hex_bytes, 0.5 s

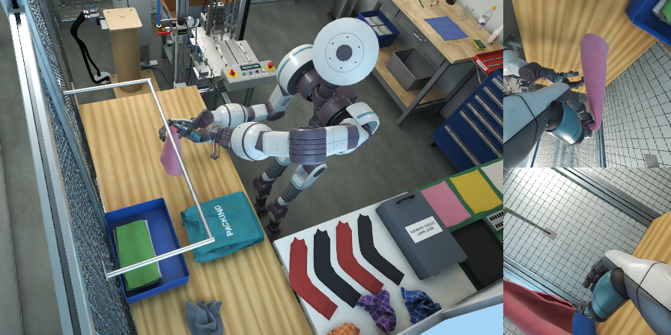R -130 1454 1086, -23 -8 -97, -97 -6 24, 30, tips 21 34 153, 30 84 155, 6 84 155. L -87 1234 987, -95 -20 22, 8 -89 -45, 0, tips 19 -51 152, 32 -64 155, 5 -57 153. Base. Camera 1669, 16 82 55, 98 -19 0

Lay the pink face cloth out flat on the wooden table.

7B477190B6EB8797D7BFA8008008008008008008007F47FF800800800800800800FFF800800800800800800800800800800800800
